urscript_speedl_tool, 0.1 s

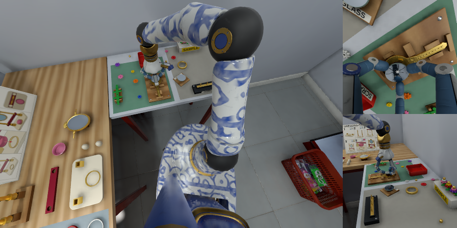R -87 548 441, 1 100 0, -73 1 -69, 41, tips 0 -32 133, 20 12 132, -27 16 132. Camera 579, 0 92 39, 100 0 0

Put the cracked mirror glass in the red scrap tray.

speedl(in_tool([0.002, -0.003, -0.052, 0.00, 0.00, 0.00]), a=5)
rq_move(207)
set_thumb([0.000, 0.000, 0.000])
set_index([0.000, 0.000, 0.000])
set_middle([0.000, 0.000, 0.000])
